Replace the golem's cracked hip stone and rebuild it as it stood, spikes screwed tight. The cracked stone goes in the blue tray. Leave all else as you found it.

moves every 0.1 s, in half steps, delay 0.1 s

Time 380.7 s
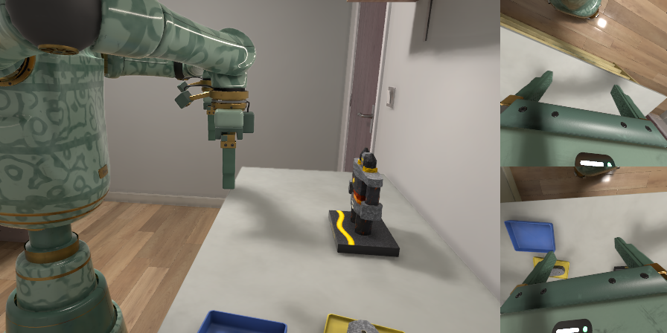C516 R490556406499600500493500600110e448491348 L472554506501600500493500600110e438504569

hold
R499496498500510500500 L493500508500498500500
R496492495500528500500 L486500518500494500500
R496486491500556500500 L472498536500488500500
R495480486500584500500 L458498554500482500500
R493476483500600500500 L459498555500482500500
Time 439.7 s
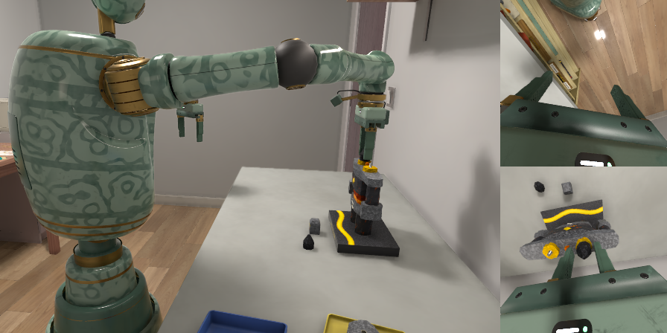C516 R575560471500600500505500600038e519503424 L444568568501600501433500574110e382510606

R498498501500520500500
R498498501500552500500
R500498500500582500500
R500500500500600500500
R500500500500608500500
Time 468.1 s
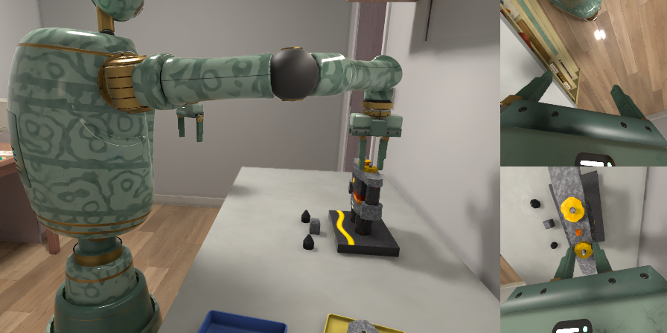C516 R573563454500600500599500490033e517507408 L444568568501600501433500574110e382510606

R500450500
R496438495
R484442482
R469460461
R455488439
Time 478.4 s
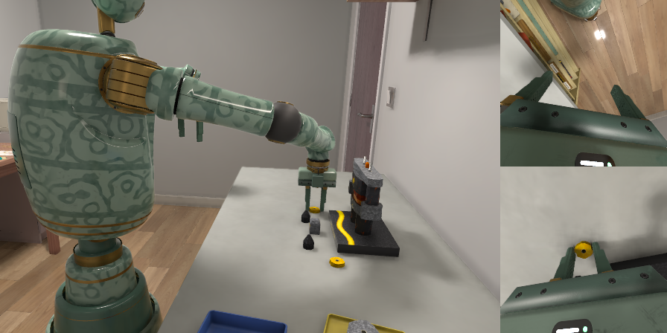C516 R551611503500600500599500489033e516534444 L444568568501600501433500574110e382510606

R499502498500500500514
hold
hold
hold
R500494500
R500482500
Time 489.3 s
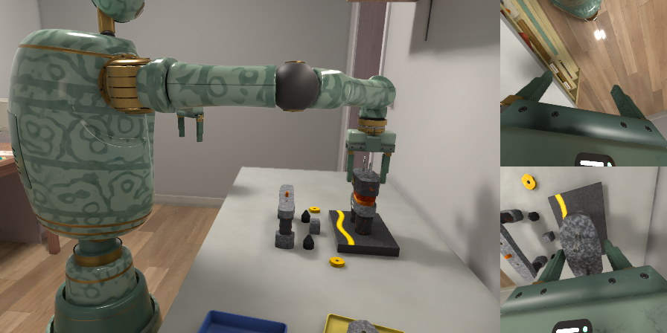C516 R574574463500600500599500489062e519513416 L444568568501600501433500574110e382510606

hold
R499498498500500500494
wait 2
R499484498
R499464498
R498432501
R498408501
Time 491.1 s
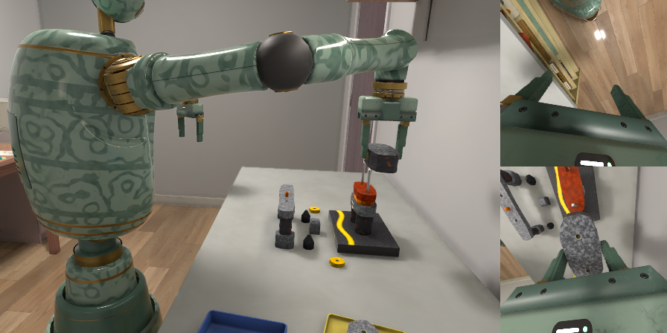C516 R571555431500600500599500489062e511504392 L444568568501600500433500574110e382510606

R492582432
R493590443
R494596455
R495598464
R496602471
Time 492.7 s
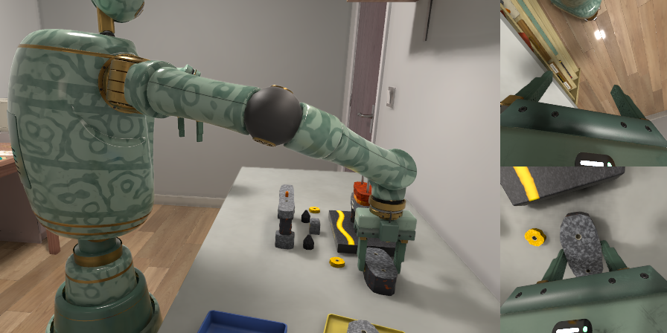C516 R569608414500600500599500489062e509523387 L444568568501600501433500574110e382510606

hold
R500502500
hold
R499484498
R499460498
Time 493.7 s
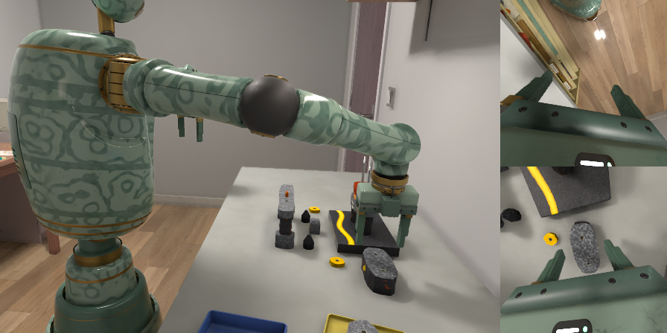C516 R570593420502599511599500489072e506519384 L444568568501600501433500574110e382510606

R507428577539500496500
R506430578539500496496
R504432576540500497500
R506434575540500497500
R506434575539500496500e502494503
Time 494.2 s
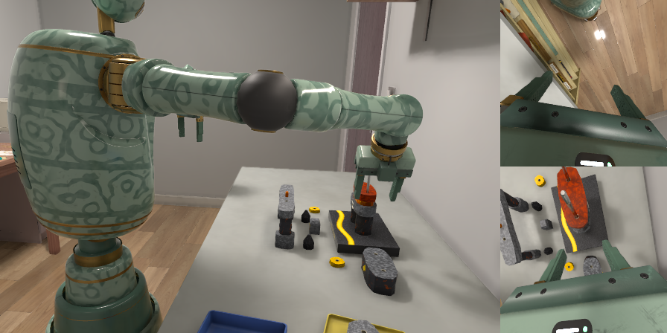C516 R572572442505588548599500489068e506517383 L444568568501600501433500574110e382510606

R506434575539500496496e504494505
R505434574539500496500
R505444564535500497500
R503458548526500498500
R501474529516500498500
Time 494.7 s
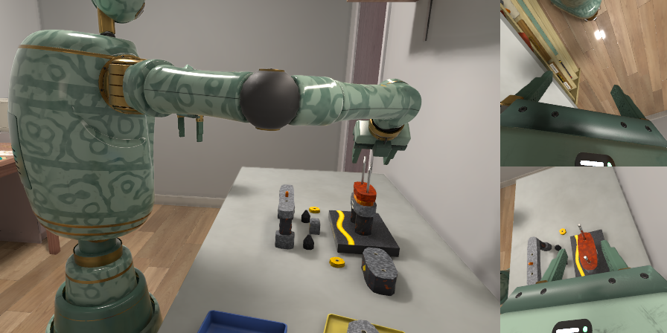C516 R574557461508568573599500489064e507517384 L444568568501600501433500574110e382510606

hold
hold
hold
hold
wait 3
R499516498
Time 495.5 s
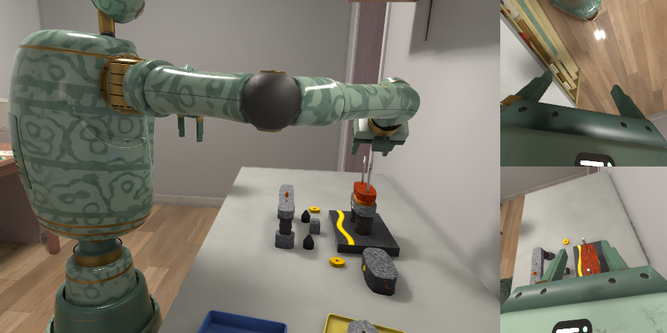C516 R574554463509564576599500489064e507517384 L444568568501600501433500574110e382510606

R500536500
R500566500
R500588500
R499590498500498500500
R499578498
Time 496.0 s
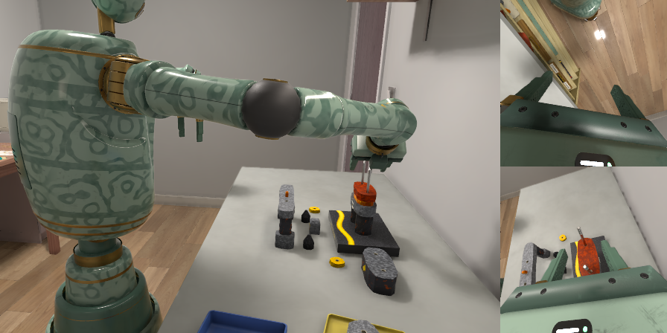C516 R574570463508564576599500489064e508523386 L444568568501600501433500574110e382510606

R499552498
R500528500
R499510498
hold
hold
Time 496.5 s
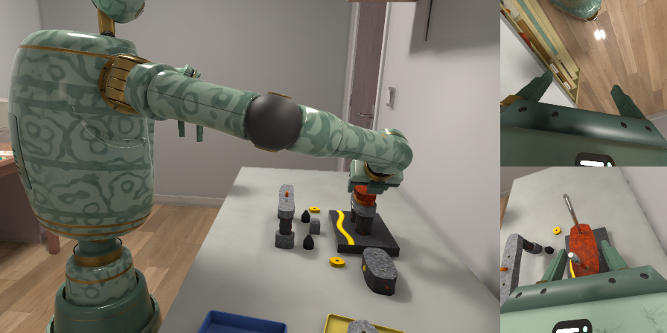C516 R574580463508564576599500490064e508526388 L444568568501600501433500574110e382510606

R500498500
R500498500500500500481
hold
hold
R498498501500500500494
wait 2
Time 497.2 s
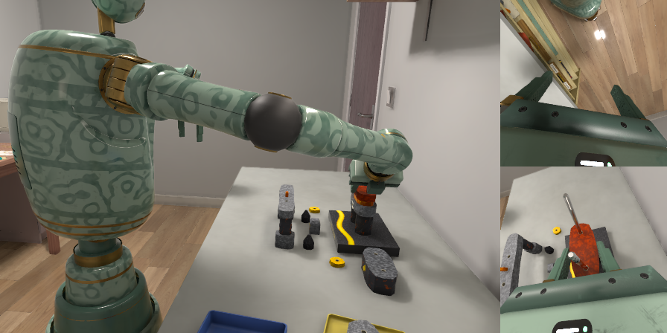C516 R574580463508564576599500490048e508526388 L444568568501600501433500574110e382510606

R499498498
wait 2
R500488500
R500472500
R499446498
R499426498
R499414498
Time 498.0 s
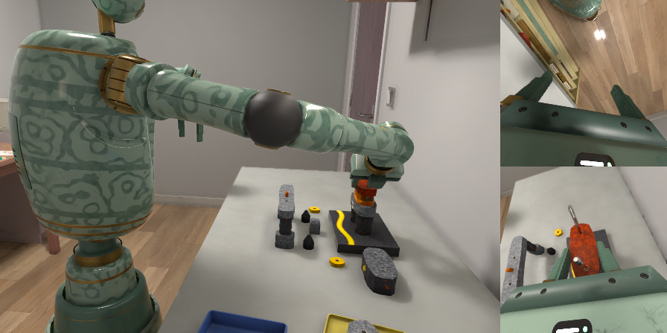C516 R574572463508564576599500489048e508522386 L444568568501600501433500574110e382510606

R500410500
R498414501
R499422496e495472494
R496442471
R494462442
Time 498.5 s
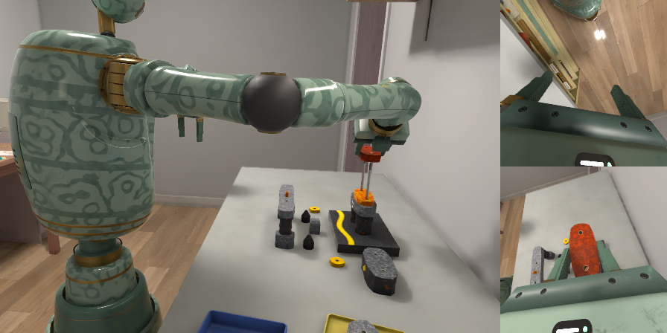C516 R574551462508564576599500490048e507516384 L444568568501600501433500574110e382510606

R490490413
R491512397
R489534394
R489548398
R491562407
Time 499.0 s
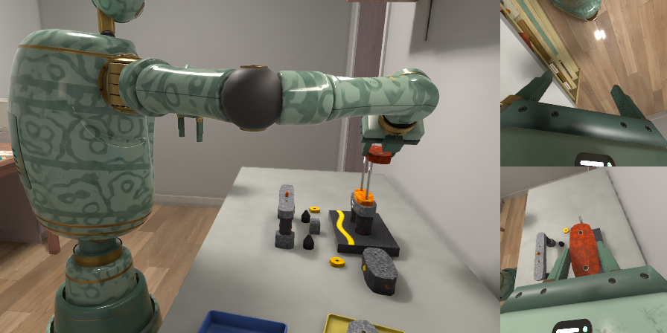C516 R572553438508564576599500490048e498516373 L444568568501600500433500574110e382510606

R491574414
R492584426
R494592438
R496602451
R497606462
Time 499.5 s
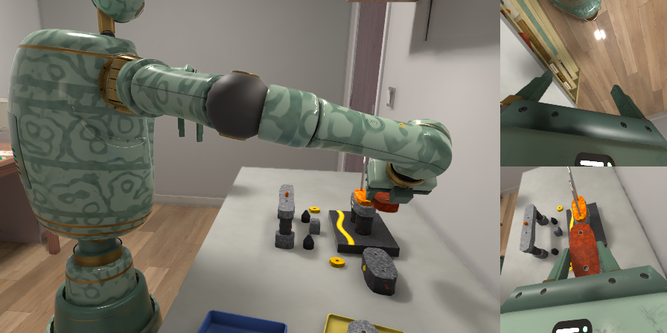C516 R570574418508564577599500490048e497520372 L444568568501600501433500574110e382510606

R498606477
R496600485
R498570494
R499536498
R498516501
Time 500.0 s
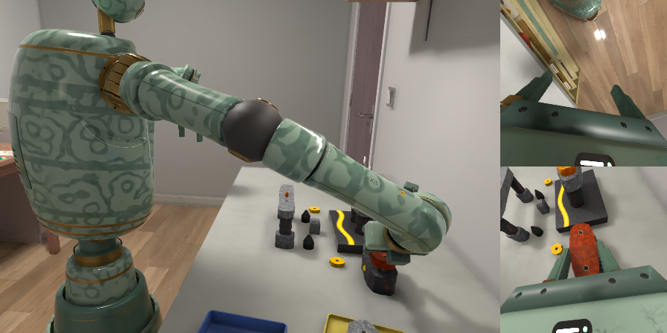C516 R569597414508564576599500490048e501528378 L444568568501600501433500574110e382510606

R498512501e507502510
R500508500
hold
hold
hold
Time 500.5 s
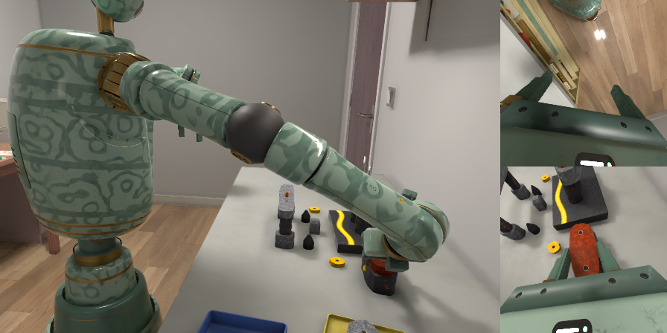C516 R569599414508564576599500489048e502529380 L444568568501600501433500574110e382510606

R500506500500500500515
hold
hold
hold
R497494500
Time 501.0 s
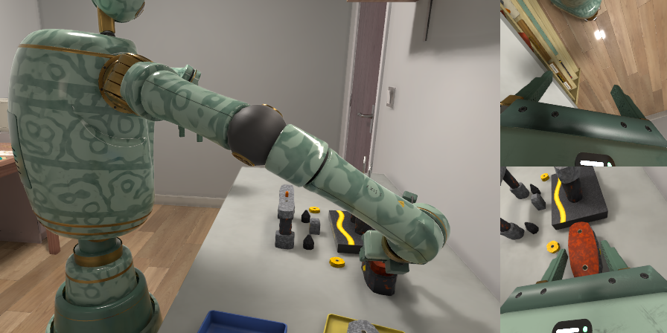C516 R570600414508564576599500489063e502530380 L444568568501600501433500574110e382510606

R497478500
R500458503
R502438523
R503424548500500500497
R505420571500500500497
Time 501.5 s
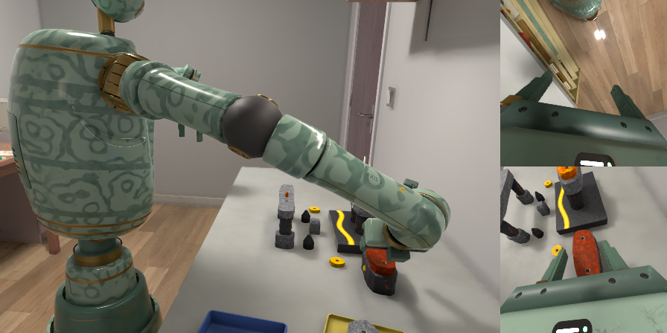C516 R570591417508564576599500489063e499523375 L444568568501600501433500574110e382510606

R506420582
R508424588
R507426590
R506430592
R507430594500500500497
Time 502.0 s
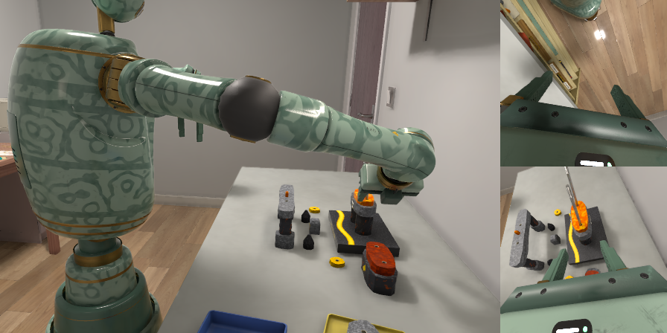C516 R572573437508564576599500489060e500519375 L444568568501600501433500574110e382510606

R509432593500500500497
R508436591
R505450574
R504466549
R502482523
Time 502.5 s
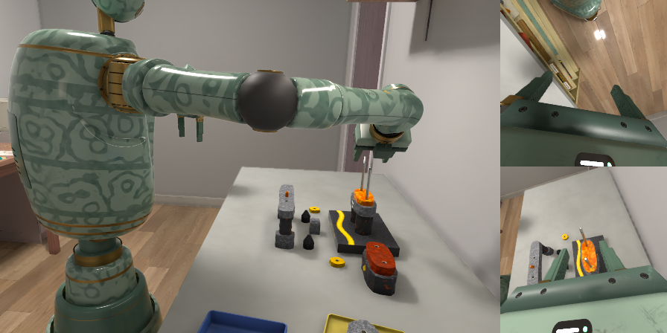C516 R574556461508565576599500489057e507516384 L444568568501600501433500574110e382510606

hold
hold
hold
hold
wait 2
R498520501
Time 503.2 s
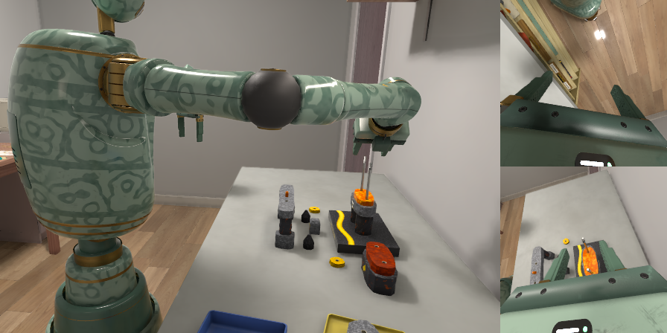C516 R574554463508564576599500489057e507516385 L444568568501600501433500574110e382510606

R498544501e502506503
R500576500
R500596500
R497604500
R499590498
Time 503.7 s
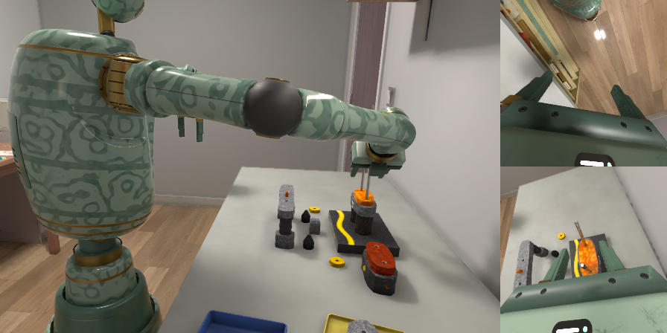C516 R574574463508564576599500489057e508522387 L444568568501600501433500574110e382510606

R499558498
R499528498
R500510500
hold
hold
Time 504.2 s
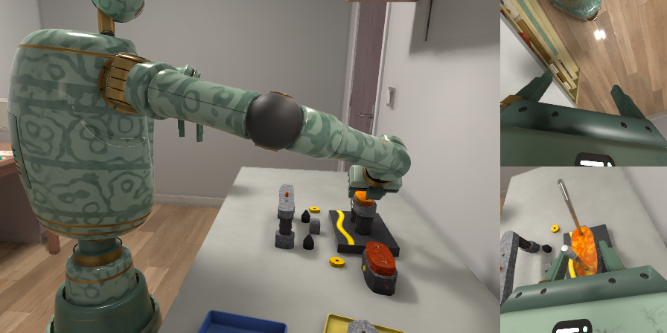C516 R574583463508564576599500489057e509526389 L444568568501600501433500574110e382510606

R500498500500500500483
hold
hold
R497498500500500500494
hold
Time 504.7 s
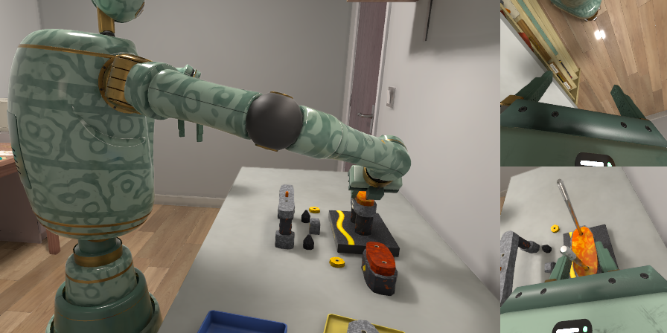C516 R574583463508564576599500489044e509526389 L444568568501600501433500574110e382510606

hold
R500498500
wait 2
R500484500
R499466498
R499440498
R499420498
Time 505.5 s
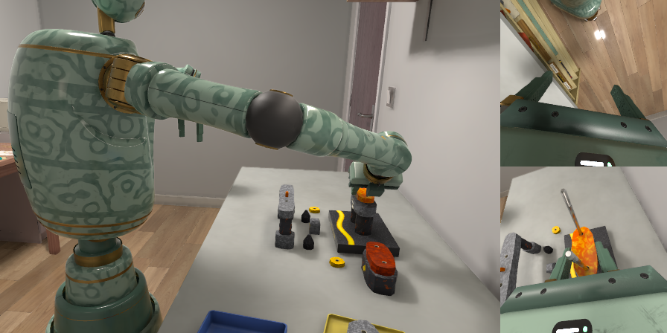C516 R574579463508565576599500489044e508523387 L444568568501600501433500574110e382510606

R499406498
R498402501
R500406500
R499416496
R497440475
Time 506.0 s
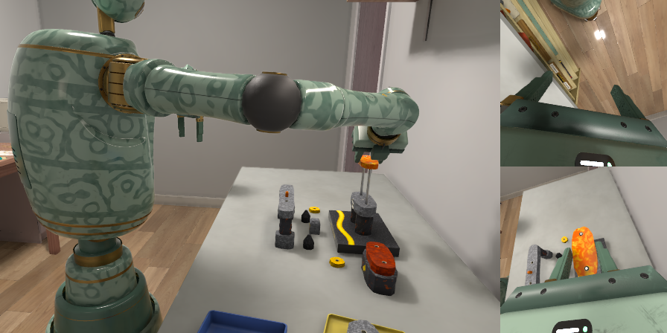C516 R574557463508564576599500489044e508517385 L444568568501600501433500574110e382510606

R495464449
R492492422
R491514404
R489532398
R490542403
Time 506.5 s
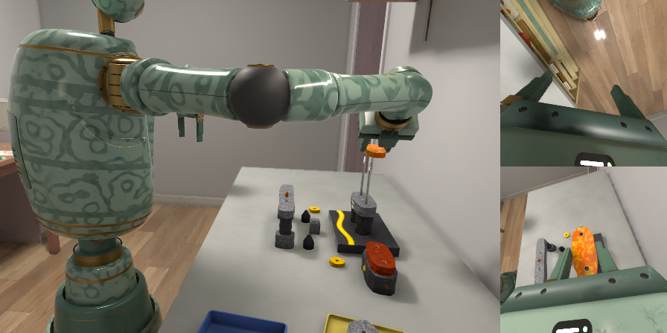C516 R573551445508564576599500489044e500515375 L444568568501600500433500574110e382510606

R489554408
R491562414
R492572422
R493580430
R494588442
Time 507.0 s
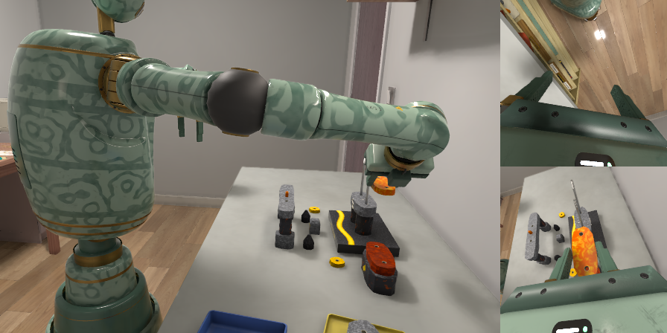C516 R570567423508564576599500489044e496518371 L444568568501600500433500574110e382510606

R497594455
R497598470e521522525
R497592482
R500562493
R498536497
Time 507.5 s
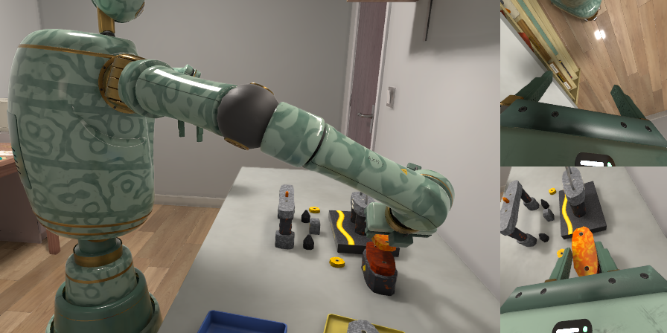C516 R569591414508564576599500490044e500524377 L444568568501600501433500574110e382510606

R498518501
R498514501
R500508500
hold
hold
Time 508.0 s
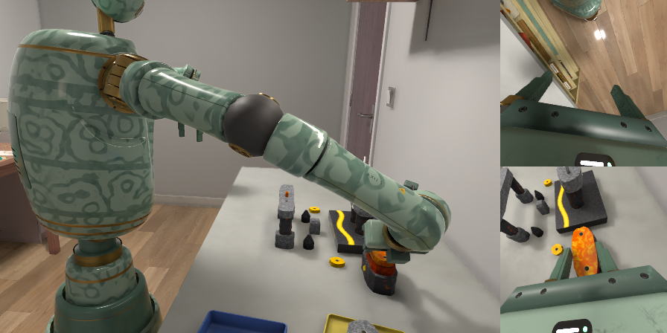C516 R569595414508564576599500489044e501526378 L444568568501600501433500574110e382510606

hold
R499502498500500500514
hold
hold
hold
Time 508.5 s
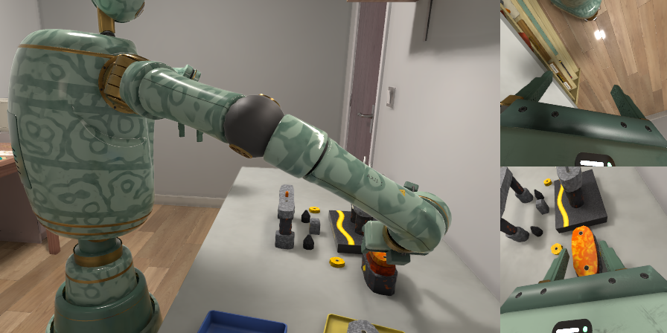C516 R569596413508564576599500489058e501526378 L444568568501600501433500574110e382510606

R498492501
R500478500
R501458512
R502438536
R504426559500500500504
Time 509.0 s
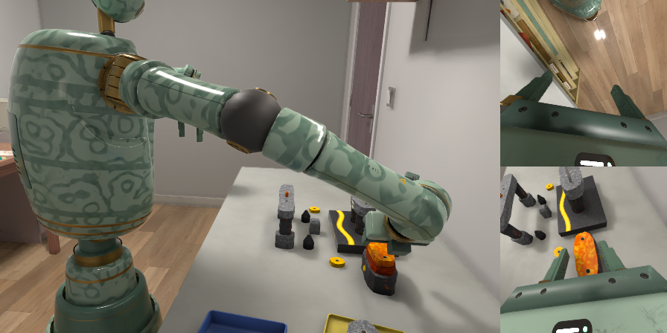C516 R570588417508564576599500489058e499522375 L444568568501600501433500574110e382510606

R507424577
R507428587500500500504
R508430591
R506434592
R507436594
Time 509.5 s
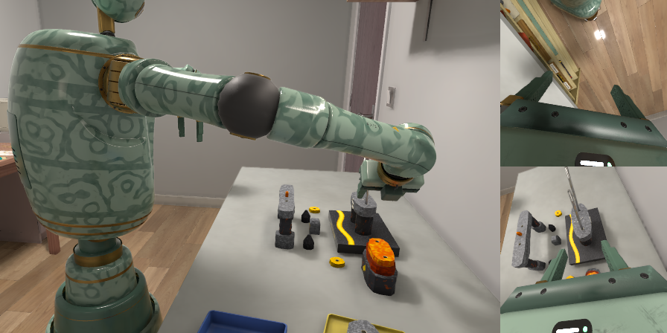C516 R572570439508565576599500489064e500518376 L444568568501600501433500574110e382510606

R509436596502500499504
R507438594
R506448582
R505462561
R502478536e514488519
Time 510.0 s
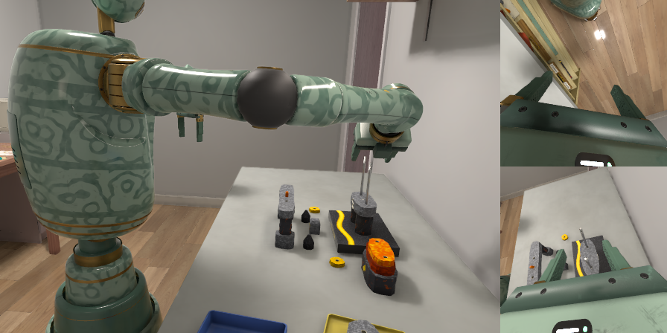C516 R574556461508564576599500489068e507516384 L444568568501600501433500574110e382510606

R501490514
hold
hold
R499498498
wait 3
R500514500
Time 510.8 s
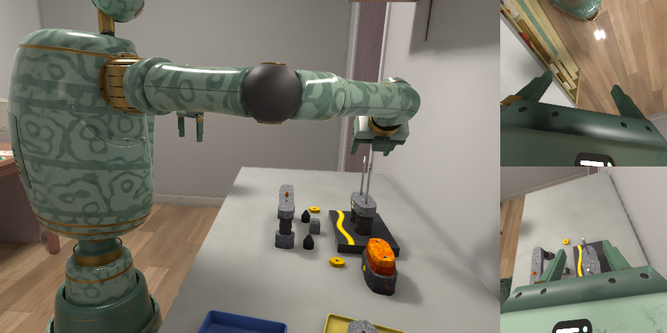C516 R574554463509564576599500489068e507514385 L444568568501600501433500574110e382510606

R500534500
R499560498
R499582498
R497594500
R498596501
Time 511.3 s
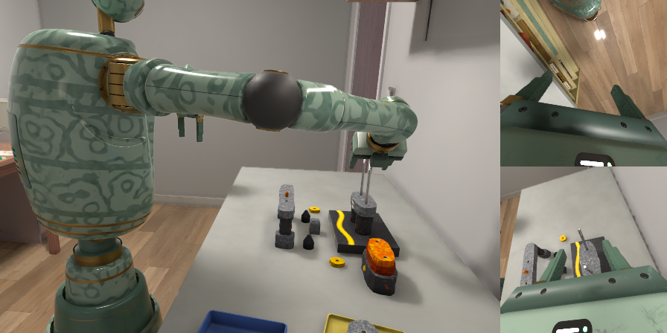C516 R574568463508564576599500489068e508520386 L444568568501600501433500574110e382510606

R499586498
R497572500
R499548498
R500526500
R500510500
